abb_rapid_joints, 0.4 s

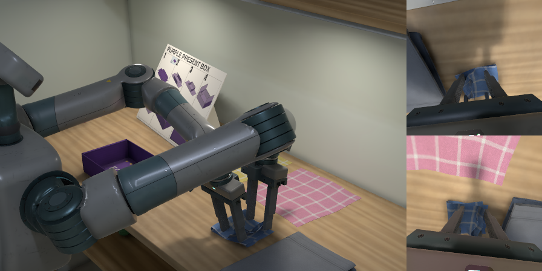R joints 112 24 -126 87 -61 73 50, 632 -174 826, -16 -4 -99, 0 -100 4, 58. L joints 100 -5 -101 93 -93 77 -81, 546 -169 824, 21 -3 -98, 0 100 -3, 58. Torso joints 564. Base. Camera -381 -1306 1754, 54 73 -41, 79 -61 -3
T_ROB_R: MoveAbsJ [111.8,24.0,-126.4,87.1,-60.7,73.0,49.8], vmax, fine, tool0;
T_ROB_R: g_MoveTo 58.4;
T_ROB_L: MoveAbsJ [100.2,-5.0,-101.5,92.7,-92.8,77.2,-81.2], vmax, fine, tool0;
T_ROB_L: g_MoveTo 57.6;
Set_torso [564.2];
Set_base [0.0,0.0,0.0];

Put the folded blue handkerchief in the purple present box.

T_ROB_R: MoveAbsJ [111.5,24.1,-125.8,87.3,-61.9,73.9,50.5], vmax, fine, tool0;
T_ROB_L: MoveAbsJ [100.2,-4.8,-101.5,93.0,-92.9,76.2,-81.0], vmax, fine, tool0;
Set_torso [565.1];
Set_base [0.0,0.2,0.0];
